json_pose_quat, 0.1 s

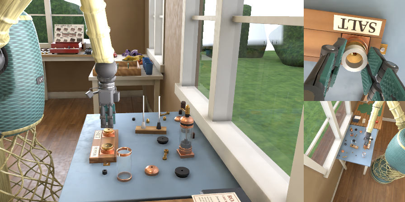R 491 -44 880, 0 0 -100, 1 100 0, 36. Base. Camera 711 -1111 1310, -3 95 -30, 100 4 1
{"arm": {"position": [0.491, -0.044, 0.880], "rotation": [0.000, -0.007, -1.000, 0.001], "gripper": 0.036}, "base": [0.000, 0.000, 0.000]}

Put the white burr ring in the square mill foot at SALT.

{"arm": {"position": [0.492, -0.043, 0.875], "gripper": 0.000}}
